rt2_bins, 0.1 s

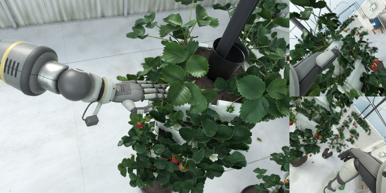R 493 -99 128, 0 0 -100, 100 0 0, 81, tips 13 -10 103, 18 89 104, 3 90 105, -11 90 102, -24 88 86. L 627 216 134, 38 -3 -92, -92 6 -38, 33, tips 46 -76 57, 15 -120 82, -1 -125 89, -15 -124 80, -32 -104 71. Camera 504 -72 644, 23 52 -82, 95 -29 9

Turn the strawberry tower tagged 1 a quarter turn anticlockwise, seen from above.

0 128 128 128 128 128 128 0 128 128 128 128 128 128 128 128 128 128 128 128 128 128 128 131 119 128 128 128 132 151 128 128 128 128 128 128 129 127 127 128 127 127 128 128 128
